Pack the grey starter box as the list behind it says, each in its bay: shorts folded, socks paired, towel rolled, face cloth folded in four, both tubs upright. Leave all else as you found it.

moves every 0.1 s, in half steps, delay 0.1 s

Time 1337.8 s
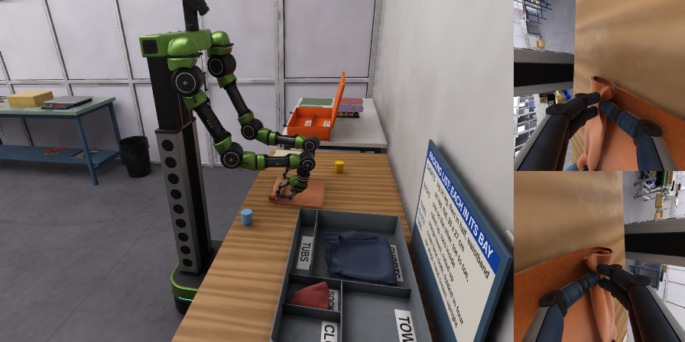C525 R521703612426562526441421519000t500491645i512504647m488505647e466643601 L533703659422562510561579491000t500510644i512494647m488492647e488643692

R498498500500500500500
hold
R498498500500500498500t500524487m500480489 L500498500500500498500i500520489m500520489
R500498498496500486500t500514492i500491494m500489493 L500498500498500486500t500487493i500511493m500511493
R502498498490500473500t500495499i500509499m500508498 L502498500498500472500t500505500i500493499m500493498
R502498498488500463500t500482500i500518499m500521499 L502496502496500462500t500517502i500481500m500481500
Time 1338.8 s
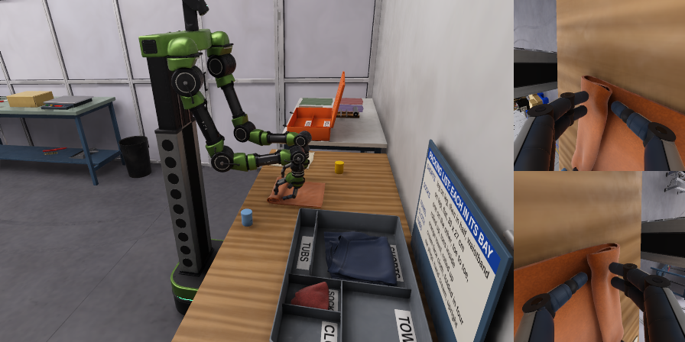C525 R522703611447582520422443526039t500471645i512526646m488527646e450649602 L534703659444582507581557488040t500529645i512473646m488472647e473649698

R504498499488500461500 L504500499494500459500
R502500500488500461500 L502500500494500459500t500499500
R502502500488500459500 L502500500494500460500
R502504498488500459500 L502502500494500460500
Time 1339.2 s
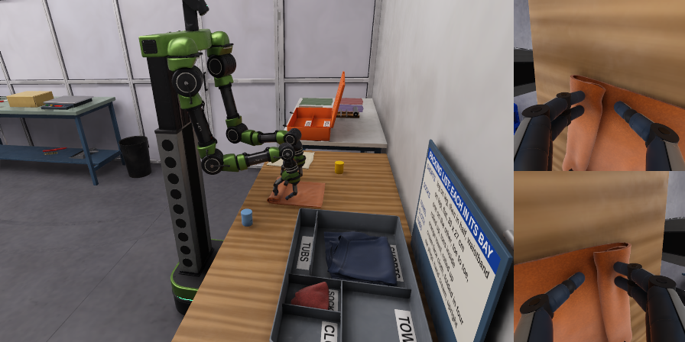C525 R524704611468594512411466529040t500471646i512528647m488528647e438651603 L536703658467594503593534486041t500529646i512472647m488471647e462651703

R502504500488500459500 L502504500494500459500
R502504500486500462500 L502506500494500459500
R500502500486500464500 L500504500494500460500
R500502500492500473500 L500502500496500472500
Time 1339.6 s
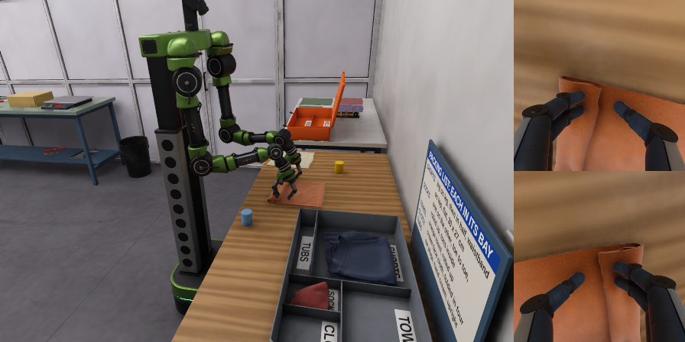C525 R525704610492600504405491531040t500471646i512528647m488528647e426652602 L537704658491600500599509485040t500529646i512472647m488471647e452652709

R498498500 L500496500
R500480500 L500480500m500501500
R496462503499500496500 L494464501499500496500i500501500
R472450515496498485500 L462450504496502485500
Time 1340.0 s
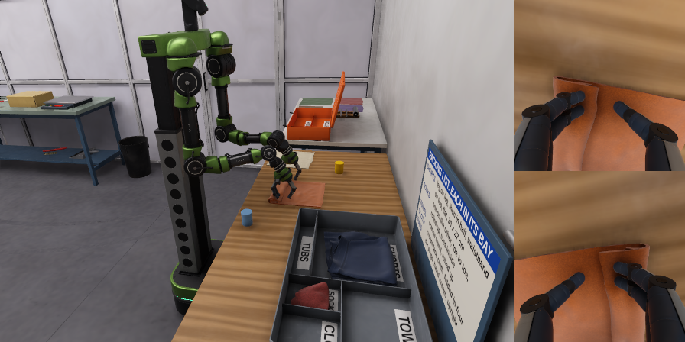C525 R525703610501600502405500531040t500471646i512528647m488528647e423652601 L538703658500600498599500485040t500529646i512472647m488472647e449652711

R447448524494496473500 L432450507492504473500
R447462524496496476500 L434462506492502477500
R470478515498498486500 L462478504496502486500
hold
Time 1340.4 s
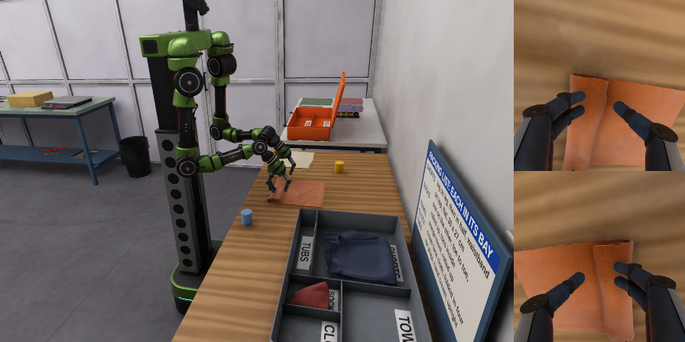C525 R518695614514599499405514529040t500471646i512528647m488528647e411650597 L529695659513599494598487484040t500529646i512472647m488472647e439650720

hold
hold
hold
hold
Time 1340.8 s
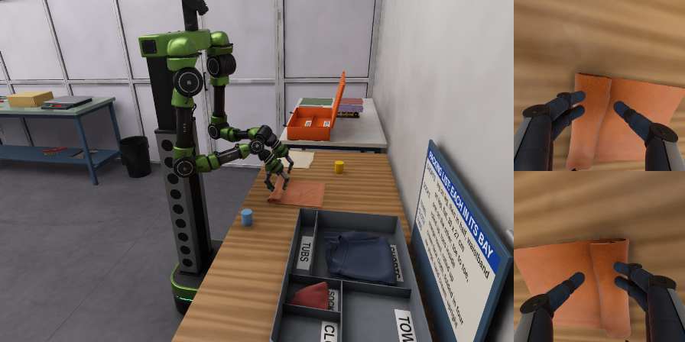C525 R519695614515599499405514529040t500471646i512528647m488528647e411650597 L529695659513599494598486484040t500529646i512472647m488472647e439650720

R492498501 L494498501
R492498501
L498498500
hold
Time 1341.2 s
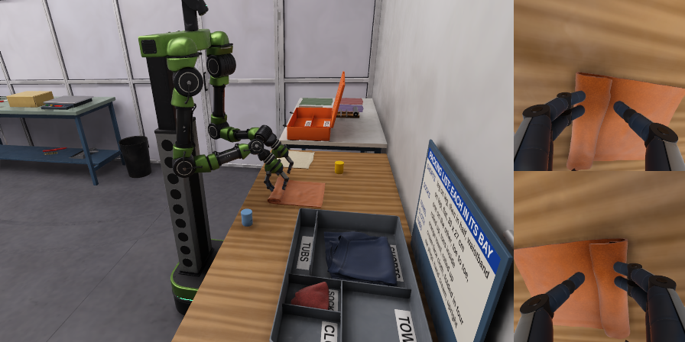C525 R518695614515599499405514529040t500471646i512528647m488528647e410650597 L528695659513599494598486484040t500529646i512472647m488472647e438650720

R498498500
hold
hold
R482514501t500501500i500499500m500498500 L482514503t500499500m500501500
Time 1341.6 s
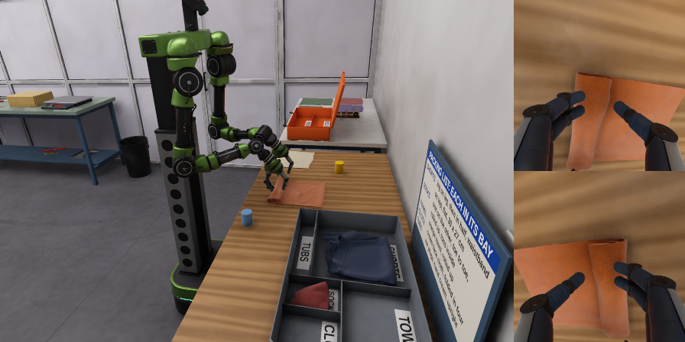C525 R518694614515599499405514529040t500471646i512528647m488528647e410650597 L528694659513599494598486484040t500529646i512472647m488472647e438650720

R464528504498500498500t500507499i500495499m500494499 L468528505502500498500t500494498i500504499m500505499
R452538505t500503500i500496500m500496500 L459538506503500495500t500496500i500503500m500504500
R453538507497500496500t500506499i500494499m500494499 L459538506t500494499i500504499m500505499
R466536505498500498500t500512496i500489497m500489497 L471536507t500489497i500509498m500509498
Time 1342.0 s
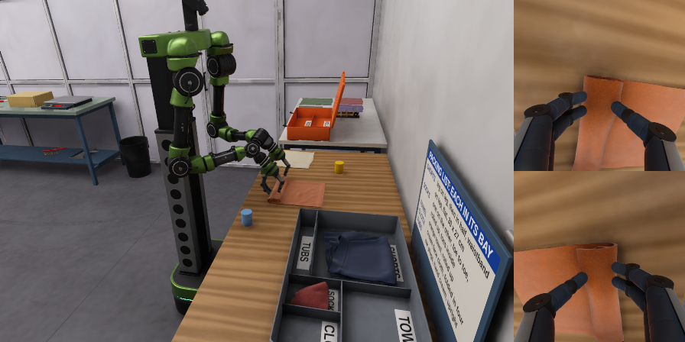C525 R511700615515599498406515529032t500475645i512524647m488524647e404649594 L523700660515599496597484484032t500524645i512475646m488476646e435649725

R484534502t500500501i500499500m500501500 L485534504t500501500i500501500m500500501
R496530501t500497501i500503501m500503501 L496532501i500499501m500498501
R500528500 L500528500
R500518500 L500520500t500503501
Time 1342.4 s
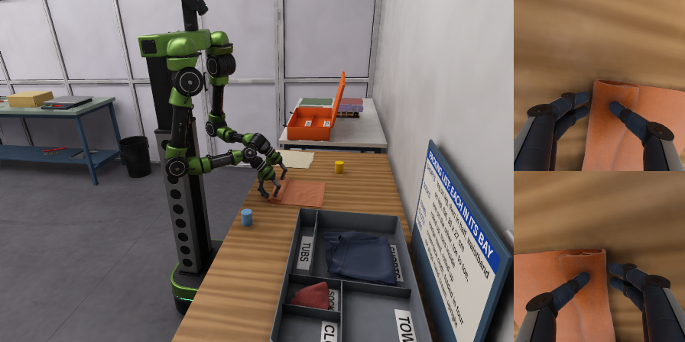C525 R509706615516599497406516529029t500476645i512523646m488523647e403648593 L521706660515599496597484484030t500524645i512477646m488477647e435649726

R498510500i500501500m500501500
Lt500501501
Rt500498501
hold
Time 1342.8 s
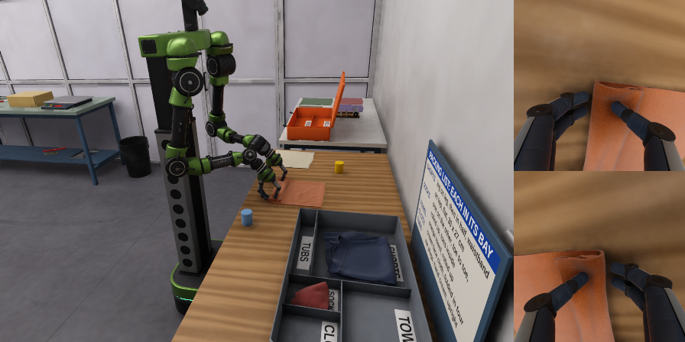C525 R509707615516599497406516529031t500475645i512524647m488524647e403648593 L521707660516599496597484484032t500525646i512476647m488477647e435649726

Rt500503500i500496500m500495500 Lt500496500i500504500m500505500
R502500500500500498500t500505500i500495500 L500502500500500498500t500495500i500505500
R504500499499500496500t500505500m500495500 L502502500499500496500t500495500m500505500
R504502499497500494500t500505500i500495500m500495500 L502502500499500494500t500495500i500505500m500506500
R504502499497500492500t500505500i500495500m500495500 L504502499499500492500t500495500i500505500m500505500
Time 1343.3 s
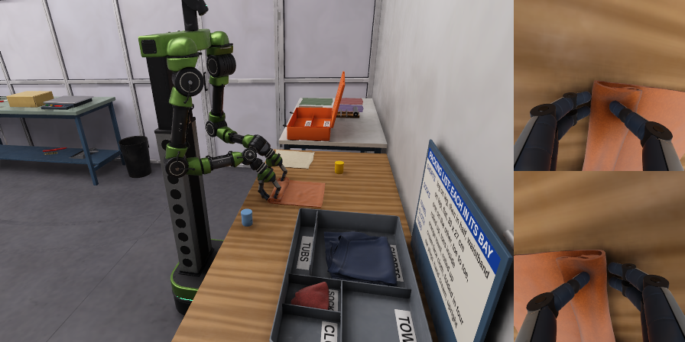C525 R510707615517598497406518529023t500479646i512520647m488519647e403648593 L521707660517598495597482484024t500522646i512481647m488481647e434649727

R504502497497500492500t500505500i500495500m500495500 L504502499499500492500t500495500i500505500m500506500
R504502497499500492500t500505500i500495500m500495500 L504502501499500494500t500494500i500505500m500506500
R504502497499500494500t500506500i500495500m500494500 L502502500499500494500t500494500i500505500m500506500
R504502499499500494500t500506500i500494500m500494500 L502502500499500494500t500494500i500505500m500506500
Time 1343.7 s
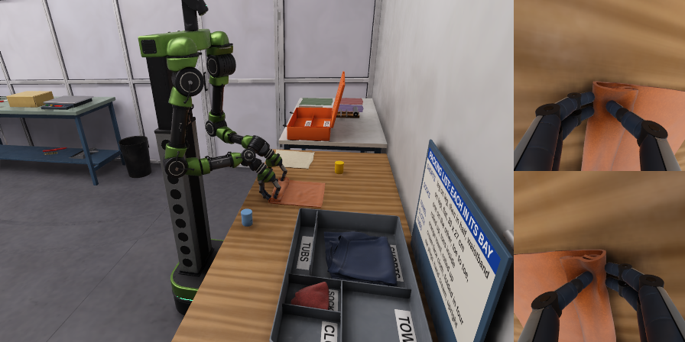C525 R511707615522597495407523528014t500483646i512515647m488514647e402648592 L522707660522597494596478484013t500517646i512486647m488488647e434648728

R504502499497500492500t500506500i500494500m500494500 L502502500499500492500t500494500i500505500m500506500
R504502497497500492500t500501499i500493499m500493499 L504502501499500492500t500498499i500506500m500507499
R504504497497500492500i500493499m500492499 L504504499499500492500i500506500m500507499
R506504497499500494500i500492499m500492499 L504504499499500494500i500507499m500508499
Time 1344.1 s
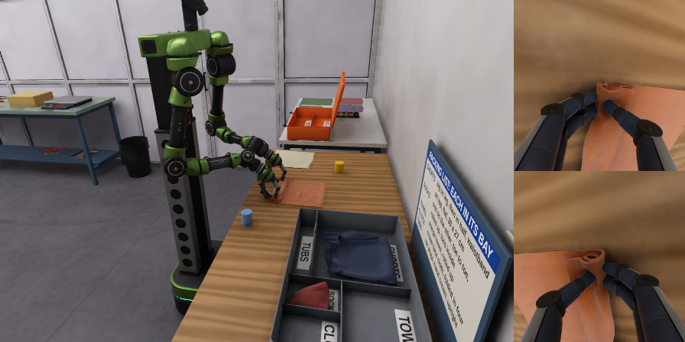C525 R512707614526596494408527528009t500484647i512512648m488511648e401648592 L523707660527596494595473484006t500514646i512490648m488492648e434648729

R504502499i500493499m500492499 Li500507499m500507499
R502502500500500498500t500502499i500493499m500492499 Li500508499
Ri500492499 L502502502i500503499m500504498
Rt500506498i500494498m500493497 Lt500488495i500509495m500510495
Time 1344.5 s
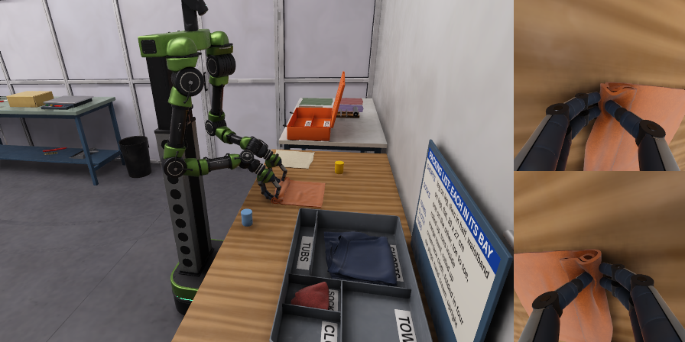C525 R512707614528596493409529528008t500482646i512507648m488506648e401648591 L524707659529596493594471484005t500517646i512494648m488496648e433648729

Rt500517493i500488494m500487493 Lt500478490i500516491m500517491
Rt500526488i500482490m500480489 Lt500472486i500521489m500522488
Rt500528486i500480488m500478488 Li500520489
Ri500481489m500479488
hold
R496498501500502502500 L494498501
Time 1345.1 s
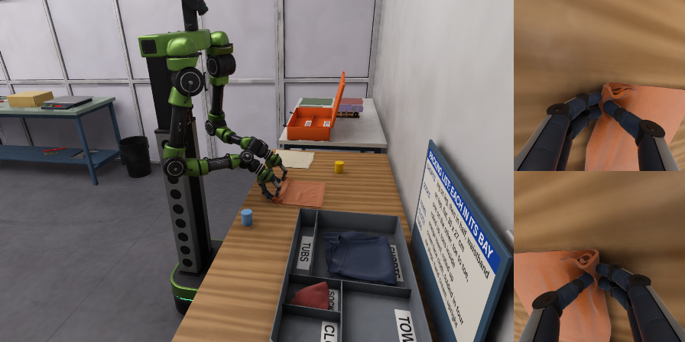C525 R512707614529596493409529528002t500484645i512503646m488504647e401648591 L524707660529596493594471484001t500515645i512495647m488498647e433648729

R490496502501502504500 L488496504501498504500
R480492503501502506500 L481494505501498508500
R472490504504502510500 L473490506502498510500
R465488508504502512500 L467486507502498512500
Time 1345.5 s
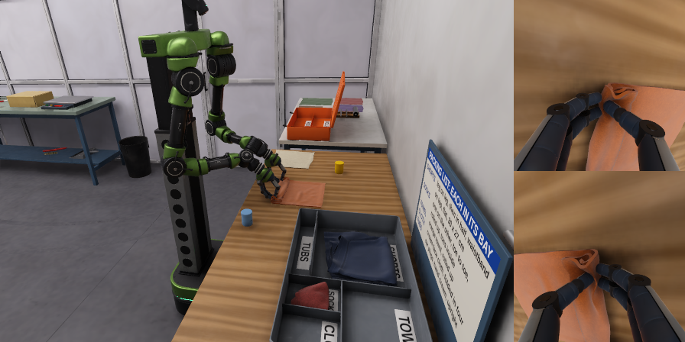C525 R509706615525597494408526529002t500484645i512503646m488504647e400647590 L521706660525597494595474485001t500514645i512495647m488498647e433648730

R463484508504502514500 L463486510502498514500
R461486510504502514500 L461484510502498514500
R461486508504502515500 L461486510502498516500
R459488508504500515500 L461486510502500516500
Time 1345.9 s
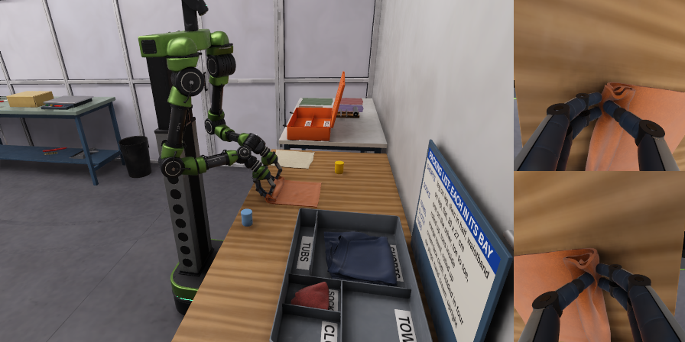C525 R502704616517598496407518531002t500485645i512504646m488504647e398646589 L514704662517598495597483486001t500514645i512495647m488497647e432647733

R461486508507500517500 L463486510503500518500
R467484509507500519500 L469484507503500522500t500475487
R477482506508500525500 L478482503504500528500
R490482502509500529500 L492482501505500532500
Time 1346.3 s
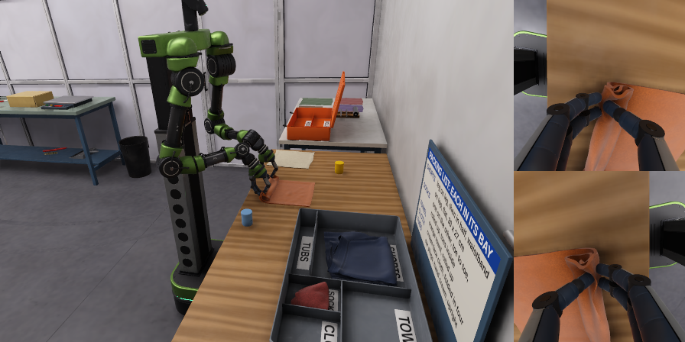C525 R496701618506600500405505531001t500485645i512504646m488504647e397646589 L508701663504600497599495485001t500514645i512495647m488497647e432647732

R504482499511500531500 L504482499505500534500
R512482498511500533500 L514482498505500534500
R515482496511500533500 L518484497505500534500
R521486495511500535500 L521486495505500534500
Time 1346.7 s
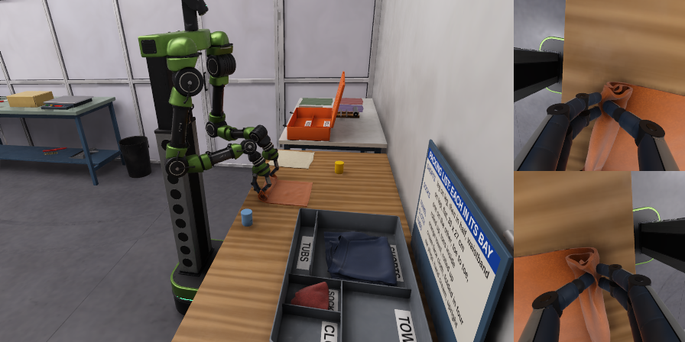C525 R497698618486599507406485531001t500485644i512504646m488504647e406649596 L509698663484599500598516486001t500514645i512495647m488497647e437650722

R525490494510500535500 L525488494505500534500
R527490494509500533500 L527490494505500534500
R529492491511500533500 L530492495505500534500
R527494492511500533500 L527496494505500534500
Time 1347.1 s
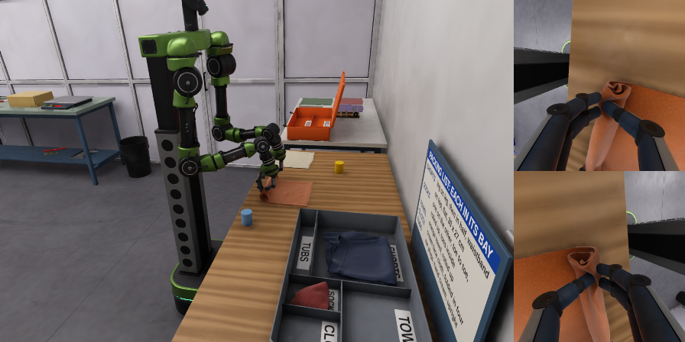C525 R501697617466593513412464529001t500486644i512504646m488504648e420652601 L513697662463593503592537486000t500513645i512495647m488497647e448652712

R525498494511500533500 L525498494505500534500
R523502494511500533500 L523504494505500534500
R521508495511500533500 L522508497505500534500
R525512494509500531500 L525512494505500534500
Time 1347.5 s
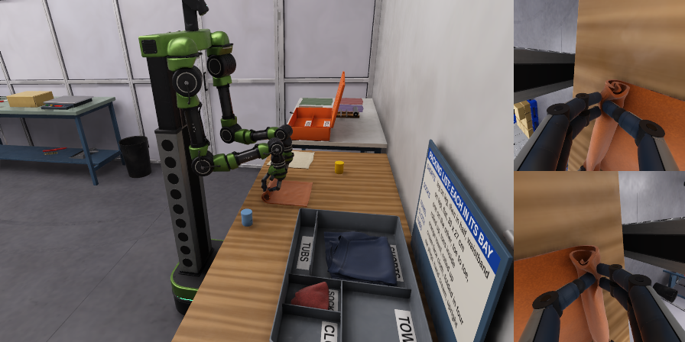C525 R506697616448583520421444526001t500486644i512504647m488505648e435651602 L518697661445583506582556488000t500513644i512495647m488497647e461651704

R529512493509500531500 L529512493505500532500
R535512490508500527500t500523489 L535512492504500528500
R537512490508500525500 L537512492504500526500
R539512490507500521500 L539512492503500520500
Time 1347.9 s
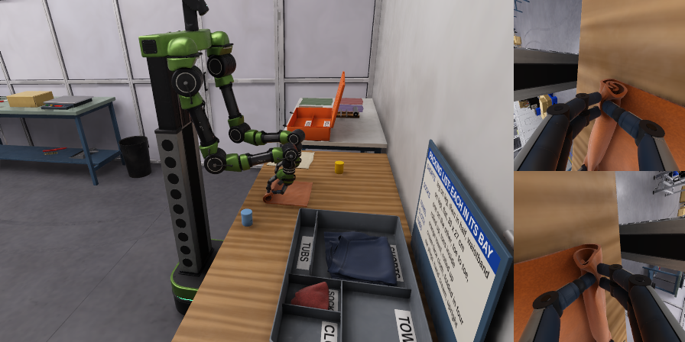C525 R511699614434571524433430522001t500487644i512505647m488505648e450649602 L523699660430571509570571490000t500513644i512495647m488497647e474648697

R539512490507500517500 L539512492503500518500
R535512492504500512500 L535512492502500512500
R531512493504500510500 L531512493502500510500
R525508494 L525510494501500506500
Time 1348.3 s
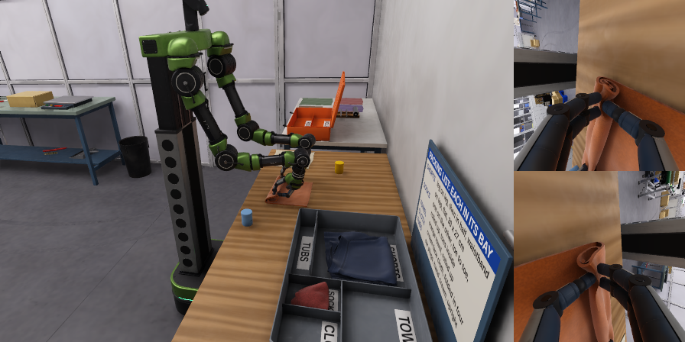C525 R518702613427563526440423520001t500487644i512505647m488505648e461645602 L530701658423563510563577491000t500513644i512495647m488497647e484644693

R519506495503500504500 L519506495501498504500
R510504496500500502500
hold
hold
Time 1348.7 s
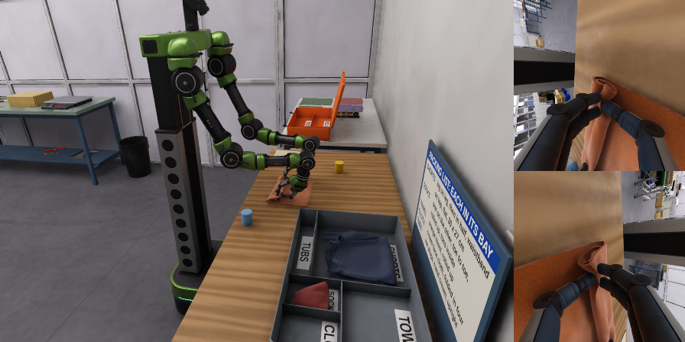C525 R521703612426562526441421519001t500487644i512505647m488505648e466644601 L533702658422562509561579491000t500513644i512495647m488497647e488643691

hold
hold
R500498500
L500500500
L502502500
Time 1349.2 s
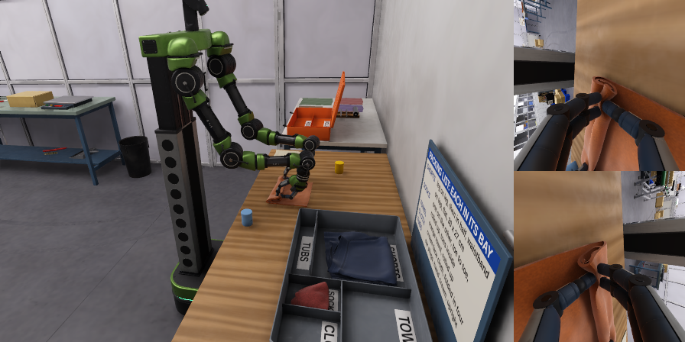C525 R521702612426562526441421519001t500487644i512505647m488505648e466643601 L533702658422562509561578491000t500513644i512495647m488497647e488643691

hold
hold
hold
hold
R498502500496500486500 L500502500498500486500t500477488i500520489m500521488
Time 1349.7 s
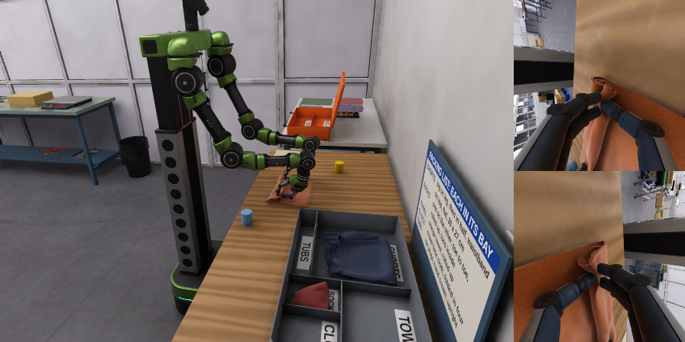C525 R521702612426562526441421520001t500487644i512505647m488505648e466643601 L533703657422562509561578491000t500513644i512495647m488497647e488642691

R500504500492500473500t500514494i500490494m500488492 L500504500496500472500t500486493i500510493m500510493
R500502500488500463500t500497500i500509499m500508498 L500500500494500462500t500503499i500492498m500491498
R500496500488500461500t500485502i500521500m500520499 L500496500494500459500t500515501i500481500m500483499
R502494500488500459500t500482502i500522500m500520499 L500496500495500458500t500518502i500478500m500476500
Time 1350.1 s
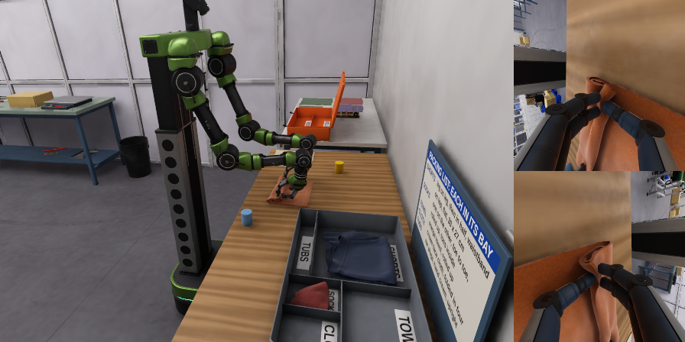C525 R521703612437574523430433523006t500486644i512509646m488509647e456647602 L534703657433574508573567489005t500514643i512491646m488493646e479646695

R504496499486500460500t500484501i500519500m500519499 L502496500495500458500i500481501m500479501
R504498499486500462500t500494501i500508500m500509500 L504498499494500460500t500506501i500491500m500488500
R502500500488500461500t500499500i500502500 L504498499494500459500t500501500i500498500m500496500
R502500500488500461500 L502500500494500459500
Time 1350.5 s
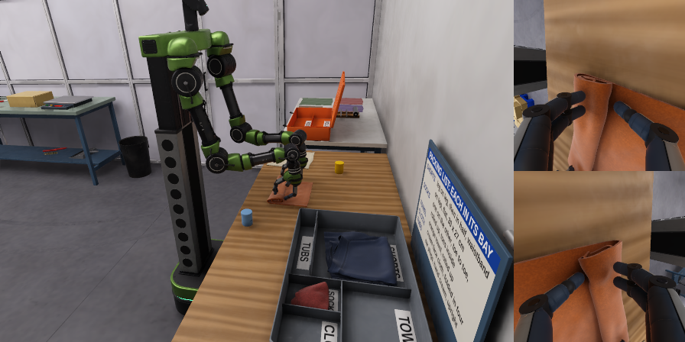C525 R523703611457589516416454528042t500469646i512529647m488529646e444650603 L535703657454589505588546488041t500530646i512471647m488471647e468650700

R502502498488500459500t500501500m500499500 L500500502494500459500
R502502498486500460500 L500502500494500459500
R500504500486500460500 L502504500495500458500
R500500500488500459500 L502502500495500458500
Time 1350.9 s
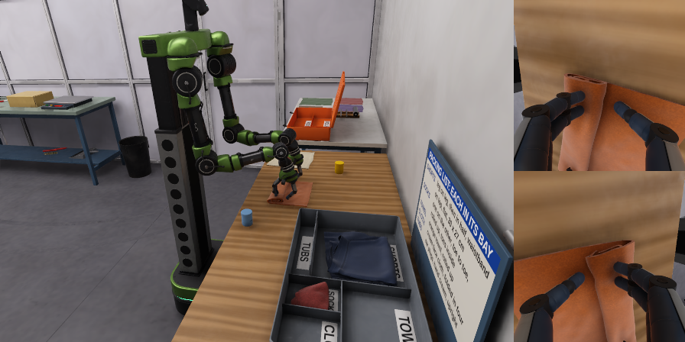C525 R524704611480598508407479531040t500471646i512528647m488528647e431652602 L536704657479598501597521486041t500529645i512472647m488471647e457652706

R498496500488500463500 L500498500494502460500m500501500
R498496500492500475500 L498496500496502472500
R498494500496500486500 L498494500
R500480500 L500482502
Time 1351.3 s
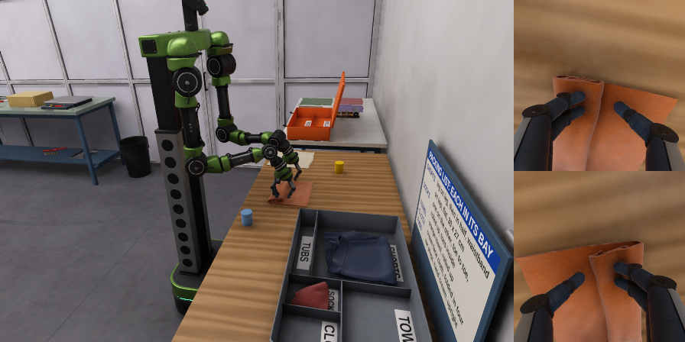C525 R524703611500600502405499531040t500471646i512528647m488528647e423652601 L537703657500600499599500485040t500529645i512472646m488472646e450652711

R494462501499500496500 L492464503500500498500
R467448511498498484500 L459450506496502485500
R438448520494496473500 L425448510492504473500
R442462517494496475500 L429462509492502475500
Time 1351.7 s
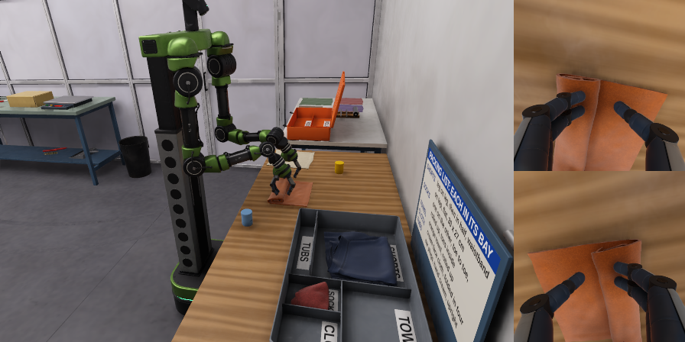C525 R522697612506600501405505531040t500471646i512528647m488528647e415651599 L534697657505600497599495485040t500529645i512472646m488472647e443651716

R465478510
hold
hold
hold
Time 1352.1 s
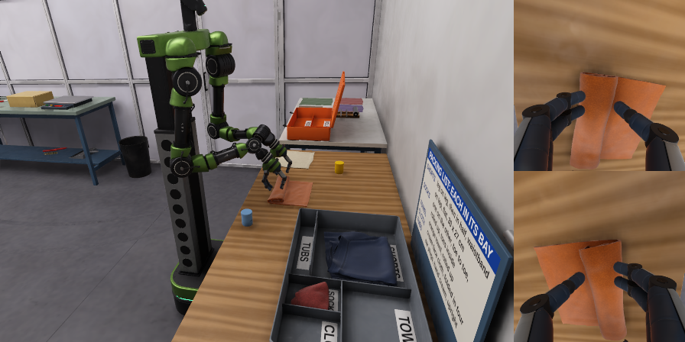C525 R516693613515599499406515529040t500471646i512528647m488528647e409650597 L527694658514599494598485485040t500529645i512472646m488472647e438650721

L500498500
hold
R488508504500500498500t500502500i500499500m500498500 L490504502500502498500t500498500i500501500m500501500
R479524505497500494500t500509498i500494499m500493499 L482522503501502494500t500491498i500506499m500506499
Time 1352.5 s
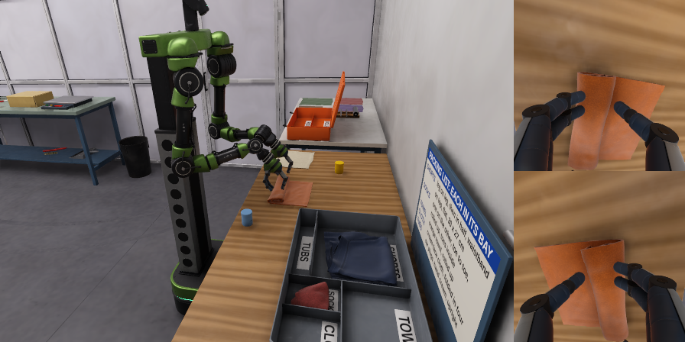C525 R517693613515599499406514529040t500471646i512528647m488528647e409650597 L527694658513599494598486485040t500529645i512472646m488472647e438650721

R471538509495500493500t500503500i500498500m500498500 L476536502500500490500t500498500i500501500m500502500
R465542510495500491500t500509497i500492498m500493498 L472544502500500488500t500491498i500507499m500508499
R471540509496500490500t500498501i500500501m500500501 L474542504500500490500t500501501i500499501m500499501
R480538503 L484538502i500500501m500499501
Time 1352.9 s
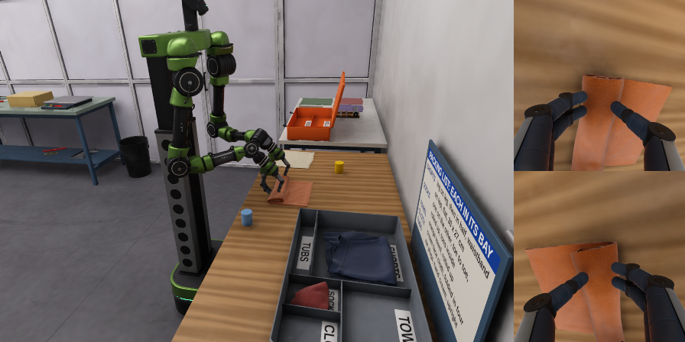C525 R512700614519598496406519529028t500478644i512523646m488523646e403648593 L524700658519598495597480484029t500522644i512477646m488477646e435649726

R492532501500500498500i500502501m500502501 L492532501t500504501
R498530500 L498530500m500499500
R500524500 L500524500
L500516500
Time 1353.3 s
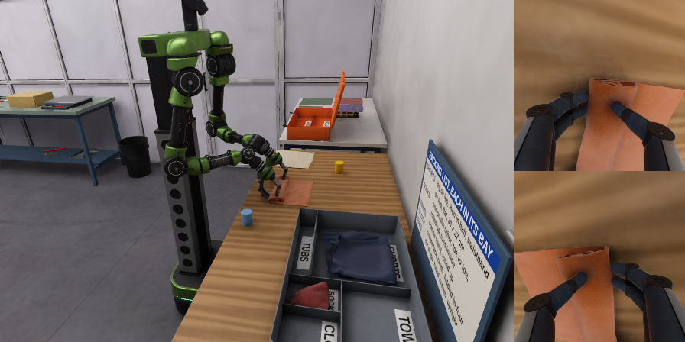C525 R511706615521598496407521529032t500474646i512524647m488524647e402648592 L522706659521598495596479484033t500525645i512475647m488475647e435649727

hold
hold
hold
R502502500498500498500t500505500i500495500m500495500 L500502502500500498500t500496501i500506500m500505500
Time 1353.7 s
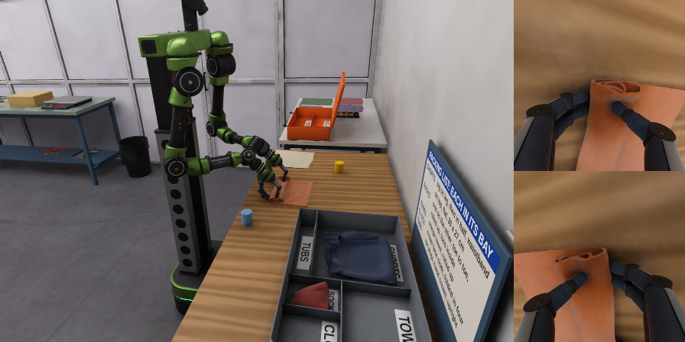C525 R510707615521598496407521529033t500474646i512524647m488524647e402648592 L522707658521598495596478484033t500526645i512475647m488475647e435649727

R504502499497500494500 L502502502499500496500
R504502499497500492500t500505500i500495500m500495500 L504502501499500492500t500496500i500506500m500505500
R502502500499500492500t500505500i500495500m500495500 L504502501499498492500t500494500i500506500m500506500
R502502500498500490500t500505500i500495500m500495500 L502502502499498492500t500494500i500506500m500505500
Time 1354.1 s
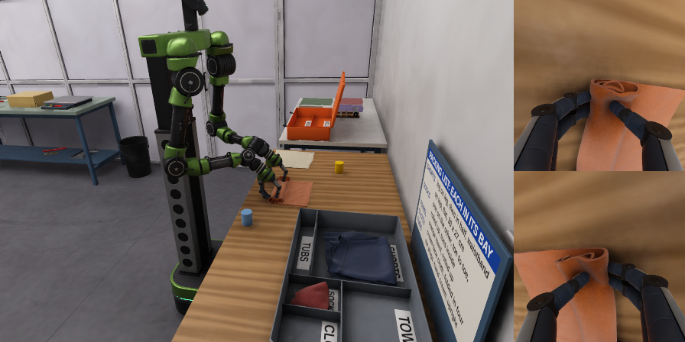C525 R511707614525597494408525529023t500479646i512519647m488519647e401648592 L523707658525597494595474484024t500522646i512481647m488481647e435648728

R504502499496500490500t500506500i500495500m500494500 L502502502499500492500i500506500m500506500
R504504499496500490500t500506500i500495500m500494500 L504504501498500490500t500494499i500507499m500506499
R504504499497500492500t500506500i500494500m500494500 L504504501498500490500t500499499i500507499m500506499
R504504499497500492500t500507499m500493499 L504504501498500490500i500507499m500506499
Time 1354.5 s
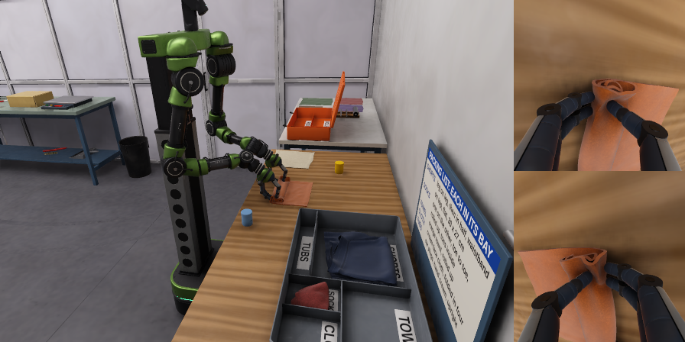C525 R512707614531595493409531528015t500482646i512514647m488516648e400647591 L524707658531595493594469485016t500519646i512486647m488485647e434648729

R504502497497500492500t500502499i500494499m500492499 L504504501499500492500m500506500
R504504497497500492500i500493499m500492499 L506504499499500492500i500506500m500506500
R504504497499500492500m500493499 L506502499499500492500t500499500i500506500m500506500
R502504498499500494500i500494499m500494499 Li500506499m500507499
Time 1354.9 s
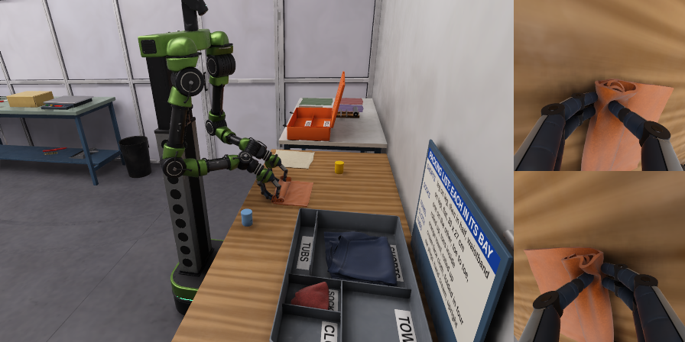C525 R513707614535593491411536527009t500483646i512509647m488509647e400647590 L525707658535593492592464485015t500522646i512490648m488489648e434648730

Ri500494499m500493499 L502502502i500508499m500507499
Ri500494499 Li500508499m500507499
Ri500494499m500494499 Lt500497499m500507499
Rt500502499i500493499m500494499 Li500506499m500507499
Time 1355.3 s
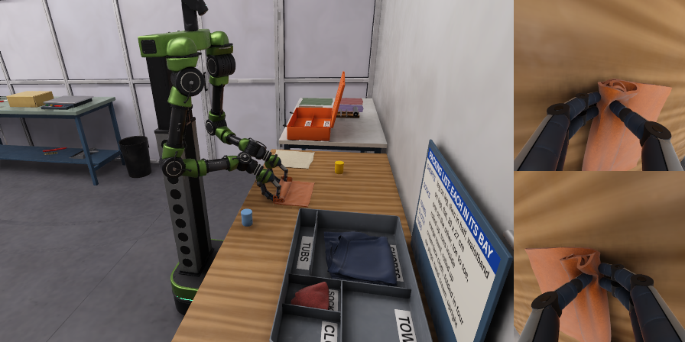C525 R513707614537593491411538527007t500481646i512506647m488506647e399647590 L525707658537593492591463485013t500524647i512495648m488494648e434648730

Rt500507498i500495498m500495498 Lt500491497i500507497m500506497
Rt500517493i500488494m500488494 Lt500480493i500514493m500512494
Rt500526488i500482490m500481490 Lt500472488i500520489m500518490
Rt500527486i500481489m500480489 Lt500471487i500521488m500518490
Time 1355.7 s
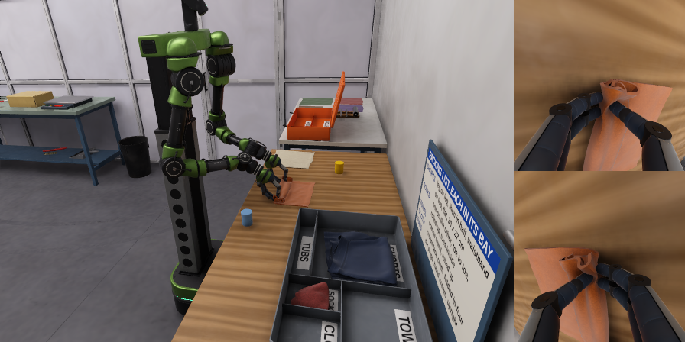C525 R513707614537593491411538527002t500484645i512503646m488503647e399647590 L525707658537593492591462485006t500521646i512498647m488498646e434648730

hold
R498498500500500502500 L496500503502498502500
R492494501501502506500 L490498504503498504500i500519489
R486490502502502510500 L485492506502498510500
R478486503504502514500 L479488509502496514500
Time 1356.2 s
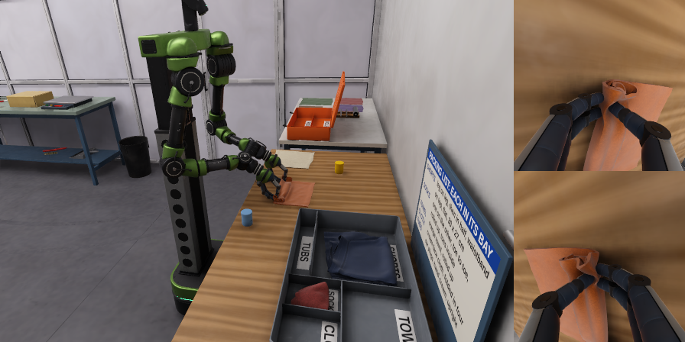C525 R512706614534594491411535528001t500485645i512503646m488503647e400647590 L524706658535594493592465485006t500521645i512498646m488498645e434648731

R473482506505502517500 L473484510503498518500
R467480507507502519500t500524488 L467482509503498522500
R465480508507502521500 L465480510504498524500
R462482506508500523500 L465480510504498526500
